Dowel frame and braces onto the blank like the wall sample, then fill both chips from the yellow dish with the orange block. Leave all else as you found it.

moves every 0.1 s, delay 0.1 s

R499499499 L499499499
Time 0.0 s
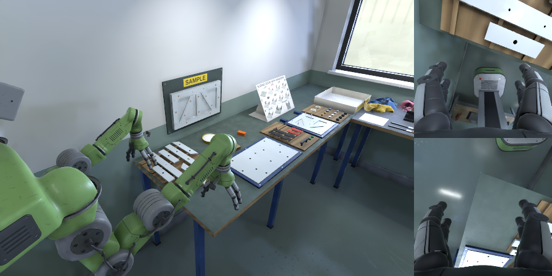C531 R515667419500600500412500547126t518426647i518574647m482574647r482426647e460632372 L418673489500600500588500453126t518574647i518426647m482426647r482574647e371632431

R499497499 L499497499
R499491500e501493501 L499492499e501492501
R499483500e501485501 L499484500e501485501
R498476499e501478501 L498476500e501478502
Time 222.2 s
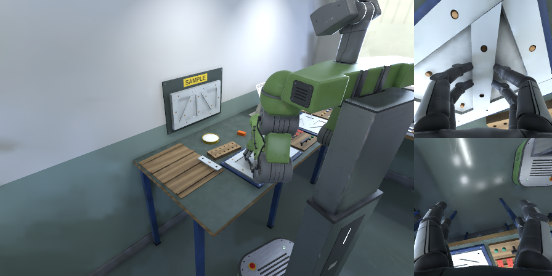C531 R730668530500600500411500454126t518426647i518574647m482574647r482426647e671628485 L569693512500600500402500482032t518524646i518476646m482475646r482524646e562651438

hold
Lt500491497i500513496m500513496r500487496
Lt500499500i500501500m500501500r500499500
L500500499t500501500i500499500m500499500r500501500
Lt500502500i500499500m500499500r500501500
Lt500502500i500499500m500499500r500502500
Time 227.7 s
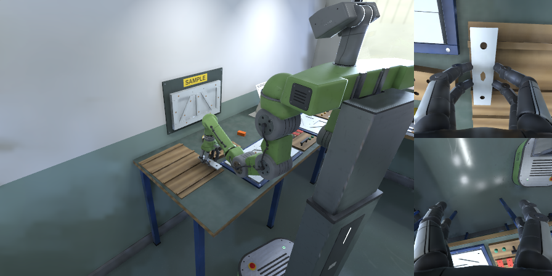C531 R730668530500600500411500454126t518426647i518574647m482574647r482426647e672628486 L506689513500600500429500430034t519525646i518475646m482475646r482525646e545648450

L540481507
L550490509
L555497510
L556499511500501499500
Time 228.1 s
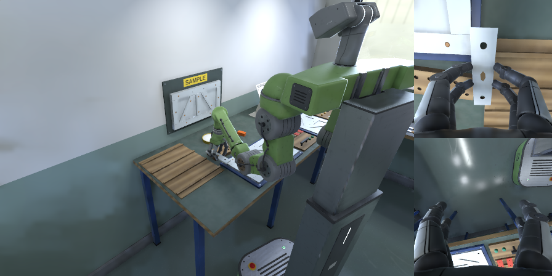C531 R730668530500600500411500454126t518426647i518574647m482574647r482426647e672628486 L524683517499600500428499431034t519525646i518475646m482475646r482525646e551646449

L556499511
L556499510
L555499510
L556499510
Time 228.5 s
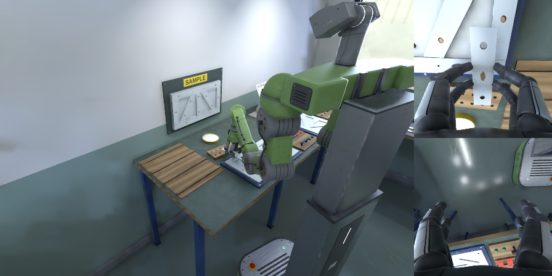C531 R730668530500600500411500454126t518426647i518574647m482574647r482426647e672628486 L547683521499600500427499431034t519525646i518475646m482475646r482525646e558647450

L556499511500501499500
L555500510
L554503510
L553508510
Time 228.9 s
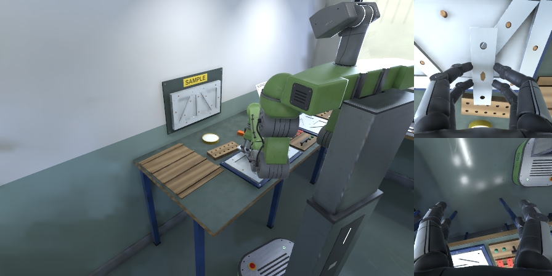C531 R730668530500600500411500454126t518426647i518574647m482574647r482426647e672628486 L570683525499600499427499432034t519525646i518475646m482475646r482525646e565648455

L544513508
L529518505
L514516502
L504509500
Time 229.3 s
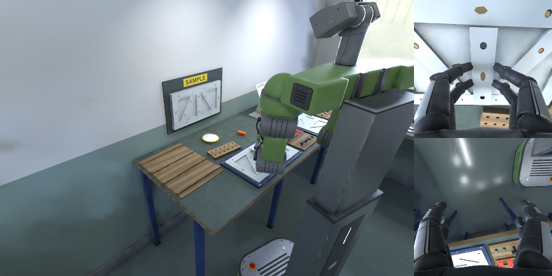C531 R730668530500600500411500454126t518426647i518574647m482574647r482426647e672628486 L586689528499600499427498432034t519525646i518475646m482475646r482525646e569652458

L500502499501501499500
hold
L499499499501500499500
hold
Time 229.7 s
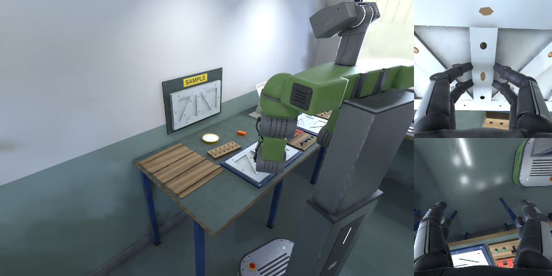C531 R730668530500600500411500454126t518426647i518574647m482574647r482426647e672628486 L587690529500600500426500432034t519525646i518475646m482475646r482525646e569653458

hold
hold
L499500498
L499501498500501501500
L499502498
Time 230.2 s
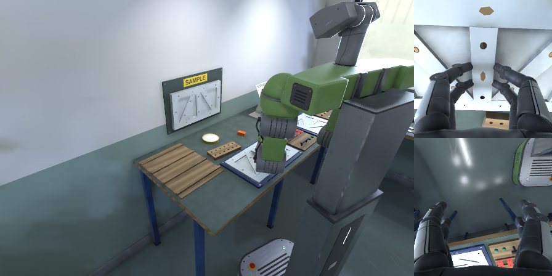C531 R730668530500600500411500454126t518426647i518574647m482574647r482426647e672628486 L586691529500600500427500432034t519525646i518475646m482475646r482525646e569654458

L500502499499501500500
L500503499
L500504499e500499500
L499504499e500500499
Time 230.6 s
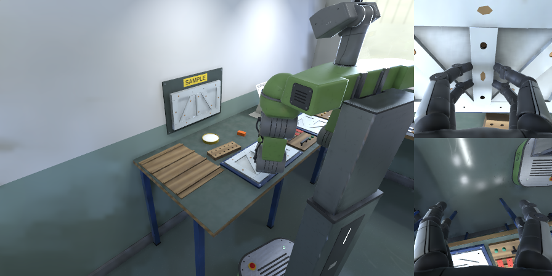C531 R730668530500600500411500454126t518426647i518574647m482574647r482426647e672628486 L586692529500600499426499433034t519525646i518475646m482475646r482525646e569654458

Lt499483494i501526490m501525490r501474490e500500499
Li501526490m501525490r501475490
Li501526490m501525490r501475491
L500500499i501526490m501525490r501475491
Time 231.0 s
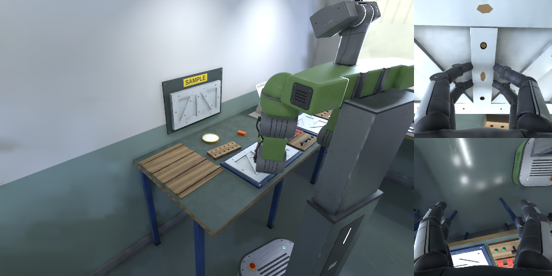C531 R730668530500600500411500454126t518426647i518574647m482574647r482426647e672628486 L586693529500600499426499433034t518525646i518475646m482475646r482525646e569654458

L500499499i501526490m501525491r501475491
L500498499i501526490m501525491r501475491
Li501526490m501525491r501475491
L500498498i501526490m501525491r501475491
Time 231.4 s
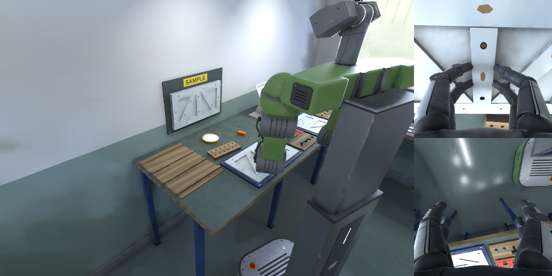C531 R730668530500600500411500454126t518426647i518574647m482574647r482426647e672628486 L586692529500600499426499433034t518525646i518475646m482475646r482525646e569653458

L500499498501500499500i501526490m501525491r501475491
Li501526490m501525490r501475491
L500501498i501526490m501525490r501475491
L500501499i501526490m501525490r501475491
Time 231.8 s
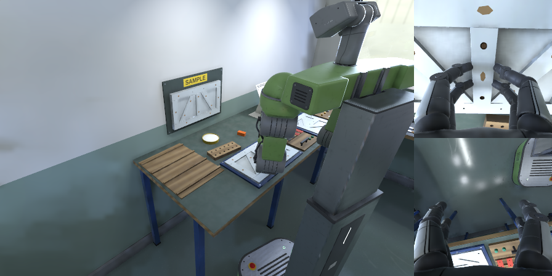C531 R730668530500600500411500454126t518426647i518574647m482574647r482426647e672628486 L587692528501600500426500433034t518525646i518475646m482475646r482525646e569654457

L500501499i501526490m501525490r501475491
Li501526490m501525490r501475491
Li501526490m501525490r501475491
Li501526490m501525490r501475491
Li501526490m501525490r501475491
Lt500491497i501514496m501513496r501487496
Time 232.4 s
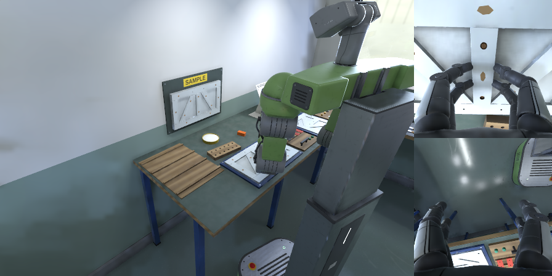C531 R730668530500600500411500454126t518426647i518574647m482574647r482426647e672628486 L587693528501600500426500433034t518525646i518475646m482475646r482525646e569654457

Lt500501500i500501500m500501500r500499500
Li500499500m500499500r500501500
Lt500501500i500498500m500499500r500501500
Lt500501500i500498500m500499500r500502500
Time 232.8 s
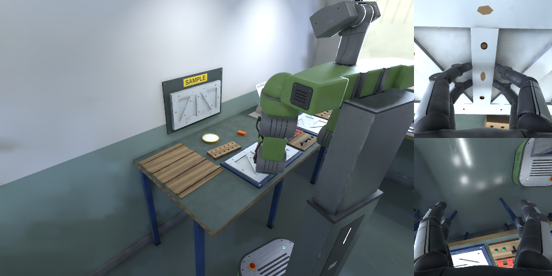C531 R730668530500600500411500454126t518426647i518574647m482574647r482426647e672628486 L587693528501600500426500433038t518527646i518473646m482473646r482527646e569654457

Lt500502500i500498500m500498500r500503500
Lt500505500i500494500m500495500r500506500
Li500493500m500494500r500506500
Lm500494500r500506500
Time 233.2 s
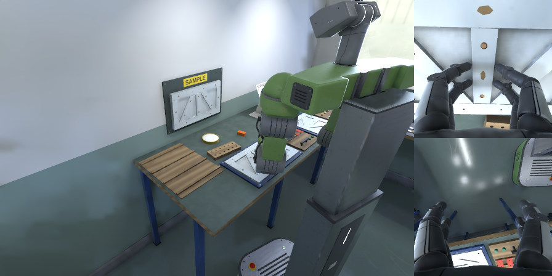C531 R730668530500600500411500454126t518426647i518574647m482574647r482426647e672628486 L587693528501600500426500433046t518531646i518469646m482469646r482531646e569654457

Lt501501500i500496500m500495500r500505501
hold
Lm500499500
Li500501500m500502500r500503501
Li500502500
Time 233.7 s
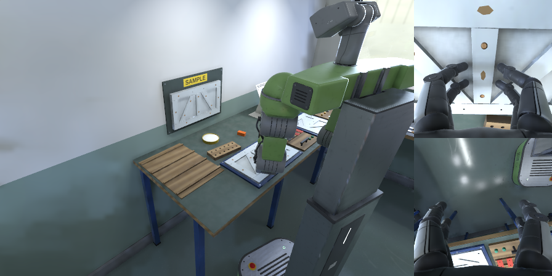C531 R730668530500600500411500454126t518426647i518574647m482574647r482426647e672628486 L587693528500600500426500433050t519532646i518466646m482466646r482533646e569654457

L499501499500500500500
L499494499i500500501m500500501r500501500
L499482499t500495499i500506499m500506499r500493499
L499471499t500489498i500515497m500515497r500483497
L500466498t500484496i500524493m500524493r500476493
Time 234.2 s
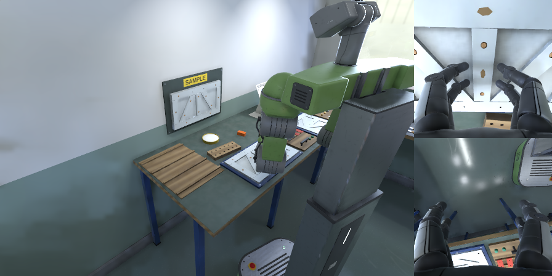C531 R730668530500600500411500454126t518426647i518574647m482574647r482426647e672628486 L587688528500600500426500433043t519529646i518470646m482470646r482530646e569651458

L500472498t500504501i500496501m500496501r500504501
L500485499
Lr500514504
hold
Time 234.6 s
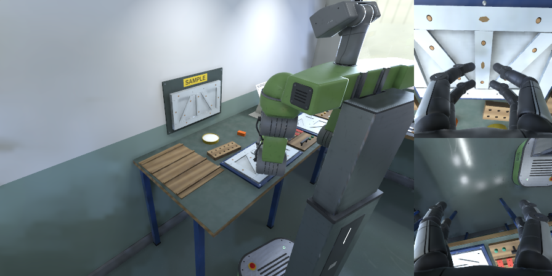C531 R730668530500600500411500454126t518426647i518574647m482574647r482426647e672628486 L587679528500600500426500433041t519529646i518472646m482472646r482527646e569645459

hold
B501501496
B504502484
B508505468
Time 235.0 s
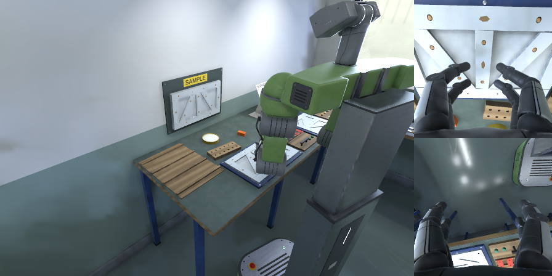C531 R731668529500600500411500455126t518426647i518574647m482574647r482426647e672628485 L587679529500600500425500434046t519531646i518469646m482469646r482530647e569645460

L499499499 B512507452
B516509440
B519510431
B519511428
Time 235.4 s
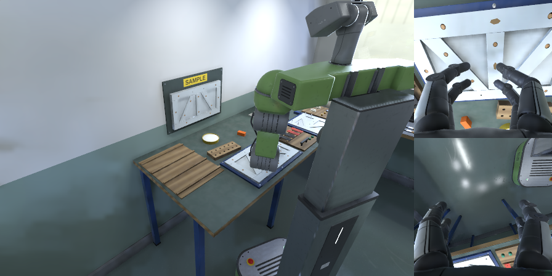C531 R739668515500600500405500468126t518426647i518574647m482574647r482426647e675628479 L597679535500600500416500445046t519531646i518469646m482469646r482530647e569645470

B519511429
B517510435
B514508445
B510506459
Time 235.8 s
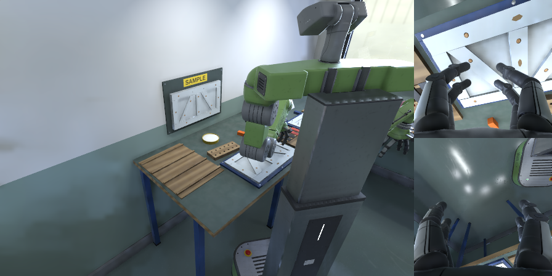C531 R746668494500600500401500487126t518426647i518574647m482574647r482426647e676628471 L611679541500600500407500462046t519531646i518469646m482469646r482530647e571645483

B506504477
hold
hold
hold
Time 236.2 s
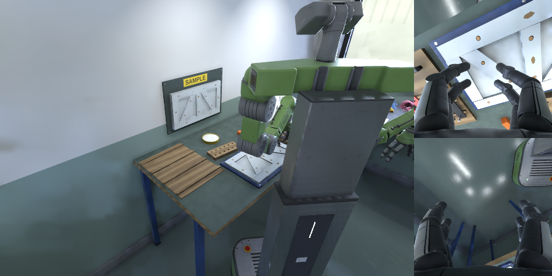C531 R748668487500600500400500493126t518426647i518574647m482574647r482426647e677628469 L615679542500600500405500468046t519531646i518469646m482469646r482530647e572645485

hold
hold
L491500508500497500500
L482500518500494500500
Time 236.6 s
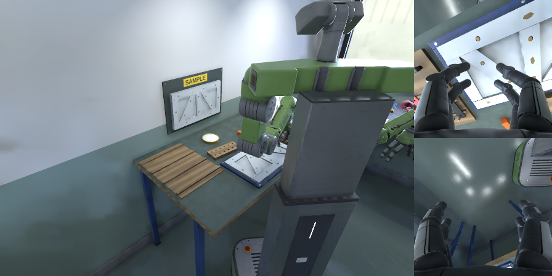C531 R748668487500600500400500493126t518426647i518574647m482574647r482426647e676628469 L615679543500600500405500468046t519531646i518469646m482469646r482530647e572645486

L473500528500492500500
L468500534500490500500
L464500539501488500500
L463500540501488500500
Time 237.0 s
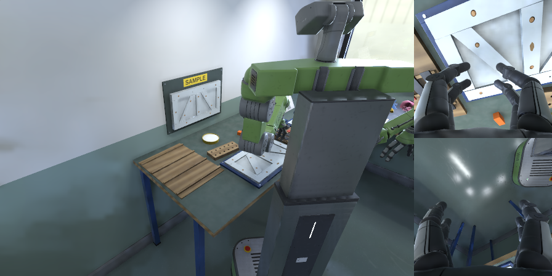C531 R748668487500600500400500493126t518426647i518574647m482574647r482426647e676628469 L604680555500600499410500456046t519531646i518469646m482469646r482530647e569644494

L463500540501488500500
L463500540501488500500
L463500540501487500500
L463499540501487501500
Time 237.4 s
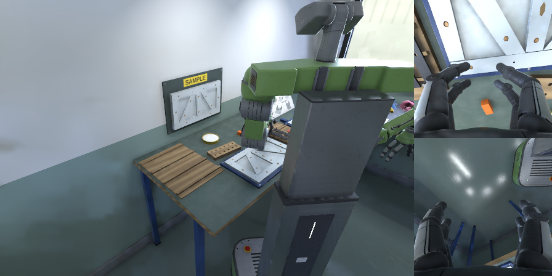C531 R748668487500600500400500493126t518426647i518574647m482574647r482426647e676628469 L589680573501600499419500441046t519531646i518469646m482469646r482530647e565642505

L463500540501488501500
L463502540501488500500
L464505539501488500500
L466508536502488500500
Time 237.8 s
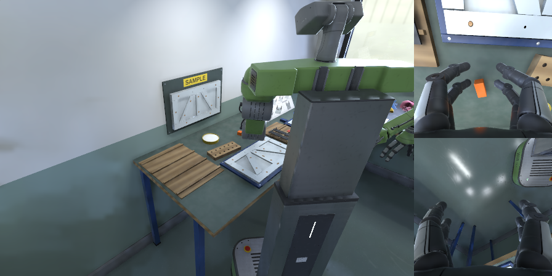C531 R748668487500600500400500493126t518426647i518574647m482574647r482426647e676628469 L575681590500600499431499427046t519531646i518469646m482469646r482531647e560636518

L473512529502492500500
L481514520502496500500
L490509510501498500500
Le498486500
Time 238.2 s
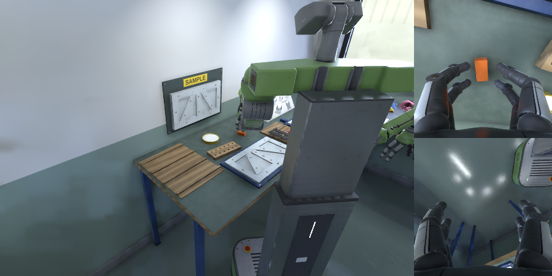C531 R748668487500600500400500493126t518426647i518574647m482574647r482426647e677628469 L565686601500600499439499421046t519531646i518469646m482469646r482531647e557630525

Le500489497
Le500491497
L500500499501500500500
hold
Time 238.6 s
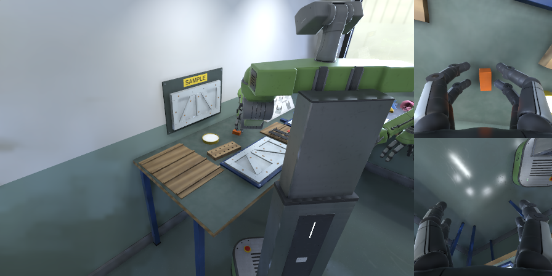C531 R748668487500600500400500493126t518426647i518574647m482574647r482426647e677628469 L565686602500600500439500421046t519531646i518469646m482469646r482531647e557630525

hold
L499495498500506500500
L499490498500512500500
L498489499500516500500
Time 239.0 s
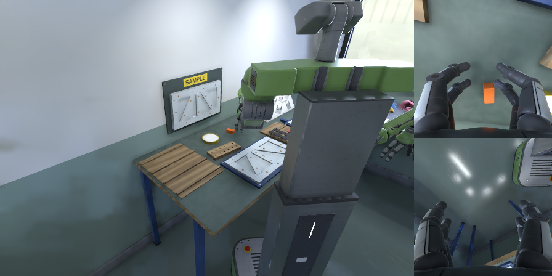C531 R748668487500600500400500493126t518426647i518574647m482574647r482426647e677628469 L565686602500600500435500424046t519531646i518469646m482469646r482531647e557630525

L497490500500518500500
L495492500500519500500
L493493500500519500500
L492495500500519500500
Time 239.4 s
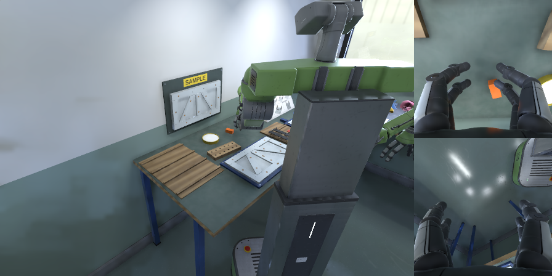C531 R748668487500600500400500493126t518426647i518574647m482574647r482426647e677628469 L563682602500600500418500443046t519531646i518469646m482469646r482531647e556629525

L492496500500519500500
L492497500500519500500
L492498500500519500500
L491499500500519500500
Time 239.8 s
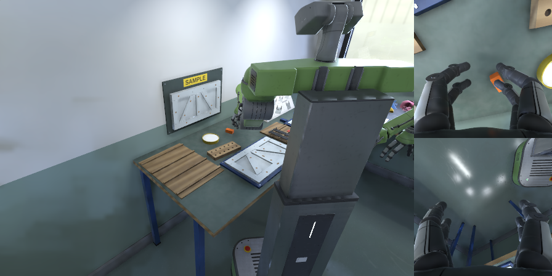C531 R748668487500600500400500493126t518426647i518574647m482574647r482426647e677628469 L560681602500600500405500468046t519531646i518469646m482469646r482531647e555628526

L491500500500518500500
L491501500500518500500
L491501500500519500500
L491501500500519500500
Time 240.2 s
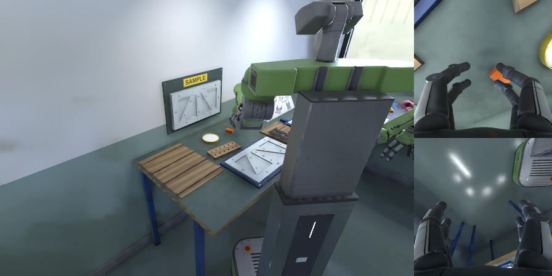C531 R748668487500600500400500493126t518426647i518574647m482574647r482426647e677628469 L557681603500600500400500494046t519531646i518469646m482469646r482531647e553627526

L492502500500519500500
L492503500500519500500
L492503500501519500500
L492504500501519500500
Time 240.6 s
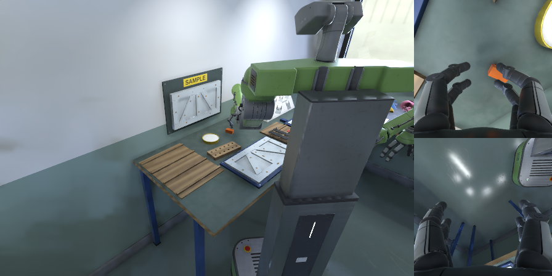C531 R748668487500600500400500493126t518426647i518574647m482574647r482426647e677628469 L554682604500600500402500522046t519531646i518469646m482469646r482531647e552626527

L493504500500519500500
L493504500500519500500
L493504500500519500500
L492506500500517500500
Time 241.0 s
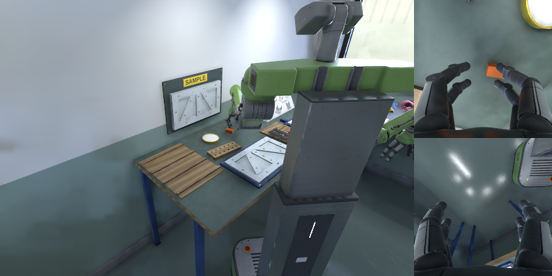C531 R748668487500600500400500493126t518426647i518574647m482574647r482426647e677628469 L551684604500600500412500547046t519531646i518469646m482469646r482531647e550626527

L491506500500514500500
L494504499500508500500
L497501499
L499499499501500500500
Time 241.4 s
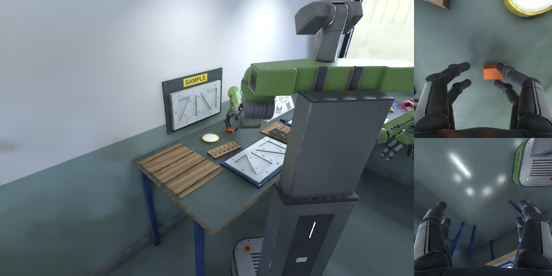C531 R748668487500600500400500493126t518426647i518574647m482574647r482426647e677628469 L549687605500600499421500561046t519531646i518469646m482469646r482531647e549625528

hold
hold
L499492499
L499485499
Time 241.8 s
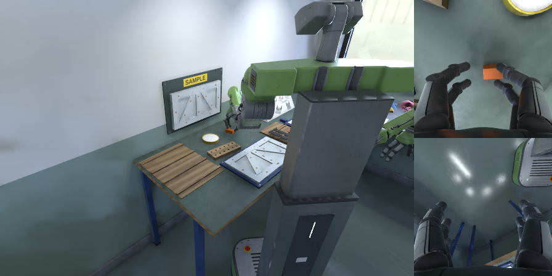C531 R748668487500600500400500493126t518426647i518574647m482574647r482426647e677628469 L549686605500600500421500561046t519531646i518469646m482469646r482531647e549625527

L500481499
L500482498
L499487499
L499494499
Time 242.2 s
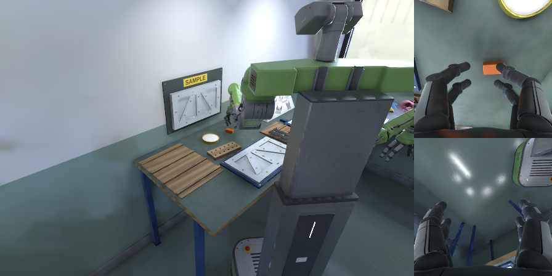C531 R748668487500600500400500493126t518426647i518574647m482574647r482426647e677628469 L549679605500600500421500561046t519531646i518469646m482469646r482531647e549624527

hold
hold
B504498503
B514491513
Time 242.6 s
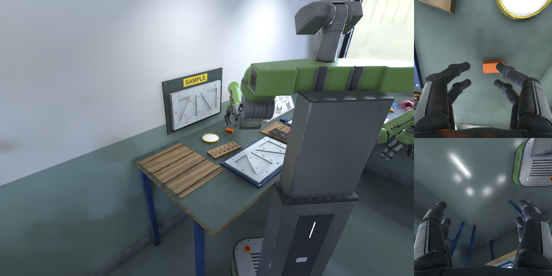C531 R748668488500600500400500493126t518426647i518574647m482574647r482426647e677628470 L549679605500600500421500561046t519531646i518469646m482469646r482531647e549624528

B526483525
B534478532
B533479530
B523485521
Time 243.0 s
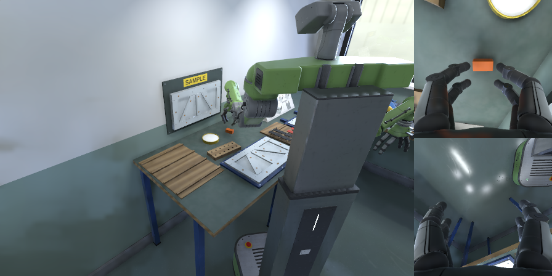C531 R751668512500600500401500485126t518426647i518574647m482574647r482426647e681628488 L543679613500600500416500555046t519531646i518469646m482469646r482531647e549623536

hold
hold
hold
hold
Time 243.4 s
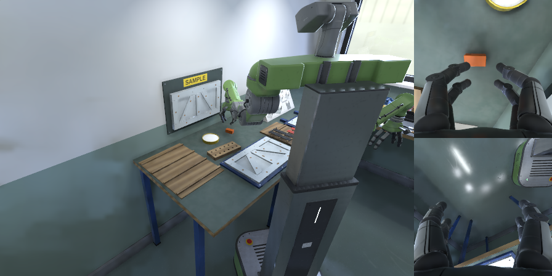C531 R750667515500600500401500484126t518426647i518574647m482574647r482426647e681628492 L541678614500600501415500553046t519531646i518469646m482469646r482531647e549624537

hold
hold
hold
hold
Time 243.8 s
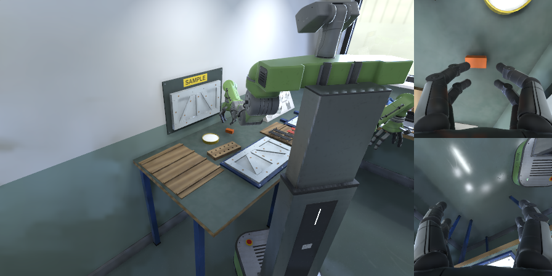C531 R751668517500600500401500484126t518426647i518574647m482574647r482426647e681628492 L542679615500600500415500553046t519531646i518469646m482469646r482531647e549623538

hold
hold
L500500497500492500500
L501503499500484500500
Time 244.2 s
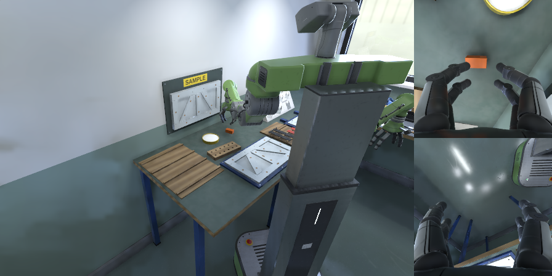C531 R750668516500600500401500484126t518426647i518574647m482574647r482426647e681628492 L541679614500600500413500550046t519531646i518469646m482469646r482531647e549624538

L502503499500480500500
L501503498500480500500
L500502496500480500500
L500502496500480500500
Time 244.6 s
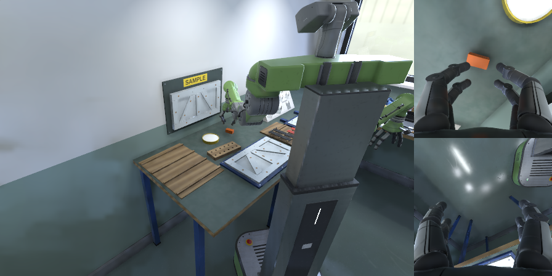C531 R751668517500600500401500484126t518426647i518574647m482574647r482426647e681628492 L542681614500600500403500523046t519531646i518469646m482469646r482531647e549625537

L500502497500480500500
L501503497500480500500
L501502498501480499500
L501503497501481499500
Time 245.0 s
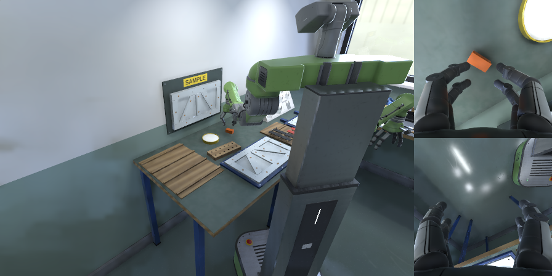C531 R751668516500600500401500484126t518426647i518574647m482574647r482426647e681628492 L543682613500600500400500495046t519531646i518469646m482469646r482531647e550627536

L500503497500481500500
L501503497500480500500
L501502497500480500500
L501503497500480500500
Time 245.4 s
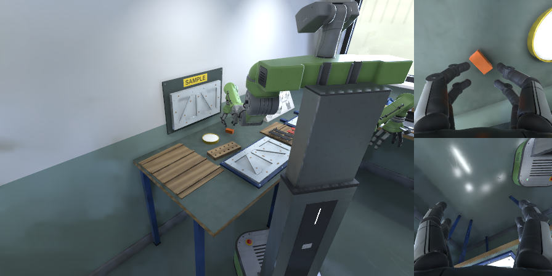C531 R751668516500600500401500484126t518426647i518574647m482574647r482426647e681628492 L543683612500600500406500467046t519531646i518469646m482469646r482531647e550629536

L501502497500480500500
L501502497500480500500
L500502497500481499500
L500502497500481499500
